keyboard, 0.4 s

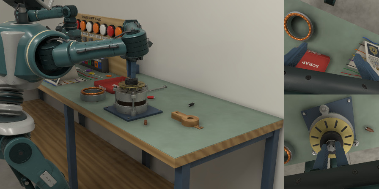R -47 390 1574, 0 100 0, 58 0 -82, 18. L -357 347 1867, 1 100 2, -71 -1 71, 110. Base. Camera 1412, 0 29 96, 100 0 0

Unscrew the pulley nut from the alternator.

R> z13
